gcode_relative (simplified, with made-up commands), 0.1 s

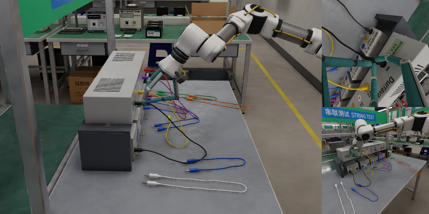R 846 -8 971, 57 0 -82, 82 0 57, 8, tips 0 -16 168, 8 -1 195, -7 -1 196. Base. Camera 736 1152 1460, 4 -92 -40, -100 -4 0

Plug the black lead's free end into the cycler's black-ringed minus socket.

G91 G1 X0.0 Y0.0 Z0.0 A0.0 B0.0 C0.0 S14.4
